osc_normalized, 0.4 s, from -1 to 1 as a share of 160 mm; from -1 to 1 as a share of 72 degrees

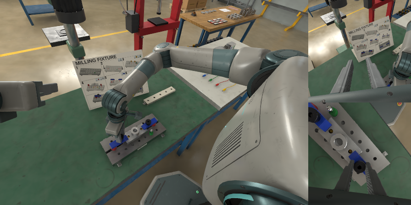R 479 32 964, 0 0 -100, -34 94 0, 30. L 593 164 1316, 50 -61 -61, -77 -64 0, 35. Camera 220 255 1603, 29 -60 -75, -84 -54 10

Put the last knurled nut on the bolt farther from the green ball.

[0.000, 0.003, -0.006, -0.001, 0.001, -0.587, 1.00, 0.000, 0.000, 0.000, 0.000, 0.000, 0.000, 0.46]
